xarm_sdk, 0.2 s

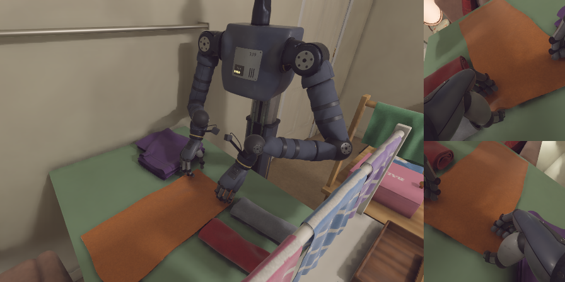R 379 -30 837, -16 21 -97, 98 -7 -18, 42, tips 15 18 124, 21 75 125, 4 75 125, -13 76 122, -28 78 109. L 392 136 836, -19 -19 -96, -98 8 18, 41, tips 15 -19 124, 21 -75 125, 4 -75 125, -13 -75 122, -28 -78 110. Base. Camera 909 486 1441, -66 -54 -53, -65 76 3
right.set_servo_cartesian([378.6, -30.1, 836.7, -169.6, -11.1, 83.8])
right.set_gripper_position(370)
right.move_thumb(14.9, 18.5, 124.3)
right.move_index(21.2, 75.4, 125.0)
right.move_middle(3.8, 75.1, 125.3)
right.move_ring(-12.8, 76.0, 121.7)
right.move_little(-27.9, 78.1, 109.4)
left.set_servo_cartesian([392.4, 135.8, 835.9, 169.4, -11.3, -92.3])
left.set_gripper_position(366)
left.move_thumb(14.5, -18.6, 124.3)
left.move_index(20.9, -74.8, 125.4)
left.move_middle(4.0, -75.1, 125.3)
left.move_ring(-13.0, -75.4, 121.6)
left.move_little(-27.6, -77.7, 109.7)
base.move(0.0, 0.0, 0.0)

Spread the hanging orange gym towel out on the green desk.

right.set_servo_cartesian([375.4, -29.0, 837.7, -168.5, -11.2, 83.1])
right.set_gripper_position(452)
right.move_thumb(14.9, 12.5, 124.3)
right.move_index(21.2, 81.4, 125.0)
right.move_middle(3.8, 81.1, 125.3)
right.move_ring(-12.8, 82.0, 121.7)
right.move_little(-27.9, 84.1, 109.4)
left.set_servo_cartesian([388.6, 136.1, 837.9, 168.2, -11.2, -92.1])
left.set_gripper_position(446)
left.move_thumb(14.5, -12.6, 124.3)
left.move_index(20.9, -80.8, 125.4)
left.move_middle(4.0, -81.1, 125.3)
left.move_ring(-13.0, -81.4, 121.6)
left.move_little(-27.6, -83.7, 109.7)
